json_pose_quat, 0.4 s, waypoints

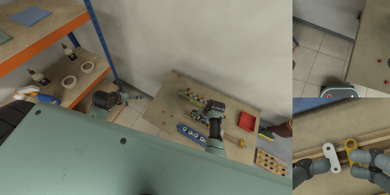R 435 -272 906, 0 0 -100, 47 88 0, 23, tips 0 -22 128, 12 18 130, -12 19 129. L 393 204 1095, 60 -17 -78, -2 -98 20, 126, tips 0 75 145, 12 -74 147, -12 -74 147. Base. Camera 113 18 1687, 44 13 -89, 29 -96 0
{"right": {"position": [0.435, -0.272, 0.906], "rotation": [0.002, 0.240, 0.971, 0.001], "gripper": 0.023, "thumb": [0.000, -0.022, 0.128], "index": [0.012, 0.018, 0.130], "middle": [-0.012, 0.019, 0.129]}, "left": {"position": [0.393, 0.204, 1.095], "rotation": [0.099, 0.944, 0.023, 0.315], "gripper": 0.126, "thumb": [0.000, 0.075, 0.145], "index": [0.012, -0.074, 0.147], "middle": [-0.012, -0.074, 0.147]}, "base": [0.000, 0.000, 0.000]}

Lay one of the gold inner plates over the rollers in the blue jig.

{"right": {"position": [0.455, -0.259, 0.896], "rotation": [0.000, 0.134, 0.991, 0.000], "gripper": 0.022, "thumb": [0.000, -0.020, 0.129], "index": [0.012, 0.019, 0.131], "middle": [-0.012, 0.019, 0.130]}, "left": {"rotation": [0.098, 0.943, 0.023, 0.316]}}
